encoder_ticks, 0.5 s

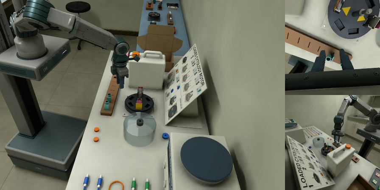R joints 43 60 58 98 121 -59 -3, 593 -46 134, -1 0 -100, 65 -76 -1, 33. Torso joints 581. Base. Camera 903 -927 857, -16 75 -65, 97 25 6
2532,2729,2703,3159,3430,1380,2009,33,581,0,0,2048

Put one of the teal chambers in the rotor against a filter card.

2630,2778,2762,3272,3300,1381,1485,33,582,0,0,2048
